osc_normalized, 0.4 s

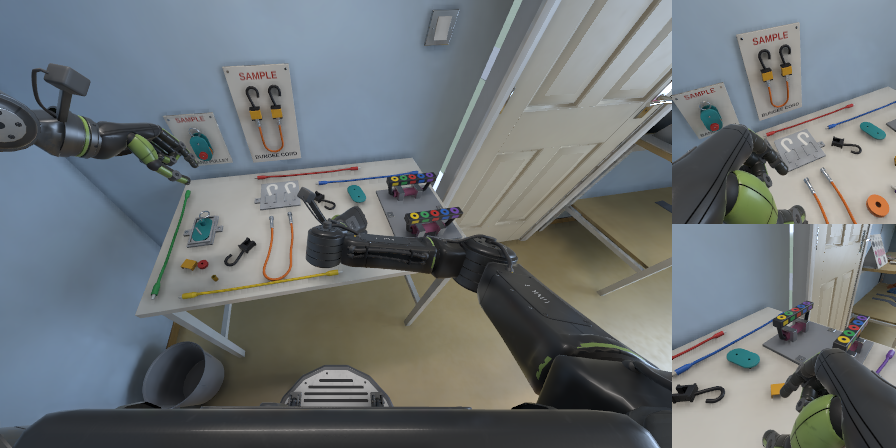R 503 -9 916, 57 26 -78, 52 -85 10, 23, tips 15 21 124, 15 74 126, 6 43 74, -10 40 66, -22 39 59. L 473 303 1109, 5 -50 -86, -100 -9 -1, 22, tips 15 -21 125, 15 -72 125, 6 -44 74, -10 -40 66, -21 -39 60. Base. Head 0 50. Camera 100 3 1387, 64 0 -77, 0 -100 0

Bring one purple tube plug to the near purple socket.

[0.042, 0.003, -0.369, 0.016, -0.020, -0.131, 0.51, 0.000, 0.000, 0.000, 0.000, 0.000, 0.000, 0.000, 0.000, 0.000, 0.000, 0.000, 0.000, 0.000, 0.000, 0.000, 0.000, -0.001, 0.000, 0.000, 0.000, 0.000, 0.55, 0.000, 0.000, 0.000, 0.000, 0.000, 0.000, 0.000, 0.000, 0.000, 0.000, 0.000, 0.000, 0.000, 0.000, 0.000, 0.000, 0.000, 0.000, 0.000, 0.000]
